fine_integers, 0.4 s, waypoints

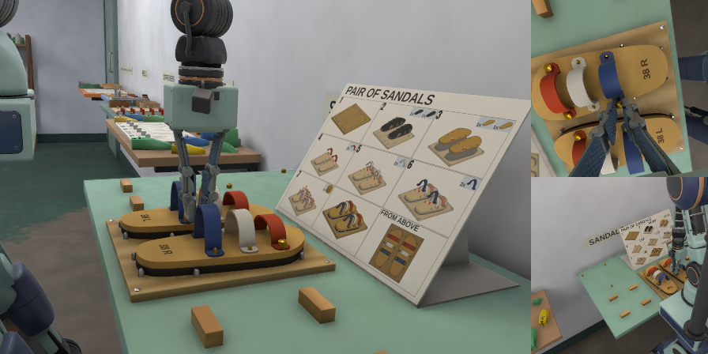R 321 -147 72, 0 0 -100, -100 0 0, 12. Base. Camera 122 -788 283, 42 88 -23, 91 -42 5
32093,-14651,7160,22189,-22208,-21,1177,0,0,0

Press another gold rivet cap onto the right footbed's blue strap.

32068,-14776,6927,22158,-22271,8,0,2,1,0
